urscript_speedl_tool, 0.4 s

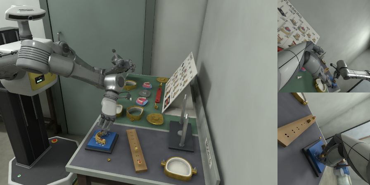R -134 543 677, -35 92 -18, 18 -13 -98, 2, tips 16 37 134, 18 61 136, 7 49 68, -11 47 60. L -87 393 1120, -24 2 -97, -96 17 24, 104, tips 9 10 133, 25 -112 135, 7 -113 135, -11 -113 131. Camera 587, 2 45 89, 100 -4 0

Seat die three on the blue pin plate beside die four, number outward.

speedl(in_tool([0.000, 0.000, 0.000, 0.00, 0.00, 0.00]), a=5) # right
rq_move(255) # right
set_thumb([0.000, 0.000, 0.000]) # right
set_index([0.000, 0.000, 0.000]) # right
set_middle([0.000, 0.000, 0.000]) # right
set_ring([0.000, 0.000, 0.000]) # right
speedl(in_tool([0.000, 0.000, 0.000, 0.00, 0.00, 0.00]), a=5) # left
rq_move(0) # left
set_thumb([0.000, 0.000, 0.000]) # left
set_index([0.000, 0.000, 0.000]) # left
set_middle([0.000, 0.000, 0.000]) # left
set_ring([0.000, 0.000, 0.000]) # left
